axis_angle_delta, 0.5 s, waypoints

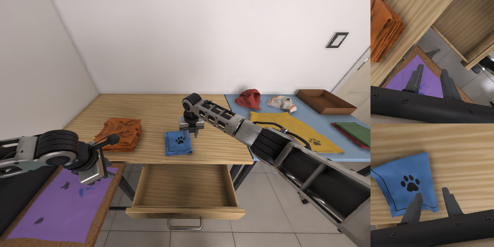R 549 -28 864, 9 0 -100, 10 -99 1, 41. L 341 270 913, 26 0 -97, -84 -49 -22, 36. Base. Head 0 42. Camera 124 0 1330, 74 0 -67, 0 -100 0

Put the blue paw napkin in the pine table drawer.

right position: 0.7 1.0 -3.1; rotation: 0.00 1.00 0.00 5.2; gripper: 4.4
left position: 0.0 0.0 0.0
base: 0.0 0.0 0.0
head: -0.1 0.0
